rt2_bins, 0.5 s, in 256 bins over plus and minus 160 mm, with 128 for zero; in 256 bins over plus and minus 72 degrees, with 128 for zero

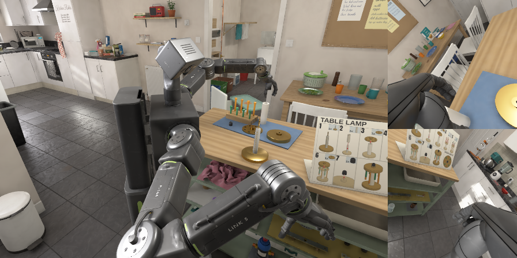R 313 -474 1024, 0 0 -100, 100 0 0, 81, tips 13 -10 103, 18 89 104, 3 90 105, -11 90 102, -24 88 86. L 648 369 1073, -1 0 -100, -94 -33 1, 54, tips 13 -6 105, 20 -73 106, 5 -73 105, -8 -34 55, -18 -33 50. Base. Camera 10 -772 1476, 14 88 -45, 99 -16 -1

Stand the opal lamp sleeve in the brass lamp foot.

0 128 128 128 128 128 128 0 128 128 128 128 128 128 128 128 128 128 128 128 128 128 128 153 202 91 128 128 134 83 128 128 128 128 128 128 128 128 128 128 128 128 128 128 128 128 128 128
